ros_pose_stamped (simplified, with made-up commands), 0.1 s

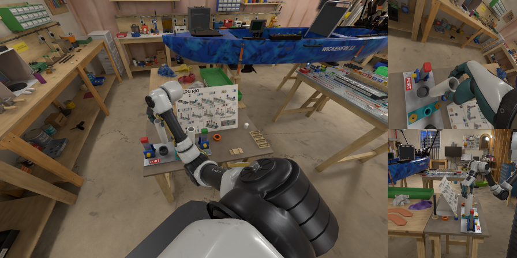R 521 -230 1092, -2 -1 -100, 95 31 -2, 32, tips 15 22 124, 24 69 126, 6 69 125, -10 43 56, -22 42 51. Base. Head -41 47. Camera 53 -56 1546, 51 -45 -73, -66 -75 0
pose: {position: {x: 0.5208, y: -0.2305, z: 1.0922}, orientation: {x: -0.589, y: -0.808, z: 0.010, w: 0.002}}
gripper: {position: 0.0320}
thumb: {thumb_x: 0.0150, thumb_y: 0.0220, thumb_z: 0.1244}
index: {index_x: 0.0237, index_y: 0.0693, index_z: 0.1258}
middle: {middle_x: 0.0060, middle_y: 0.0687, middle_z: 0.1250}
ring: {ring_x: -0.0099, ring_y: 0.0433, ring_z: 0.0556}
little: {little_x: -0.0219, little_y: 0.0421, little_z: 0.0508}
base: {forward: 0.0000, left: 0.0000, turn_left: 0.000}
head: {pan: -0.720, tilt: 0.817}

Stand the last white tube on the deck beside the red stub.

pose: {position: {x: 0.5049, y: -0.2112, z: 1.0752}, orientation: {x: -0.606, y: -0.795, z: 0.001, w: 0.003}}
gripper: {position: 0.0170}
thumb: {thumb_x: 0.0168, thumb_y: 0.0415, thumb_z: 0.1195}
index: {index_x: 0.0222, index_y: 0.0584, index_z: 0.1233}
middle: {middle_x: 0.0059, middle_y: 0.0601, middle_z: 0.1221}
ring: {ring_x: -0.0100, ring_y: 0.0436, ring_z: 0.0554}
little: {little_x: -0.0215, little_y: 0.0421, little_z: 0.0508}
base: {forward: 0.0000, left: -0.0001, turn_left: 0.000}
head: {pan: -0.717, tilt: 0.818}
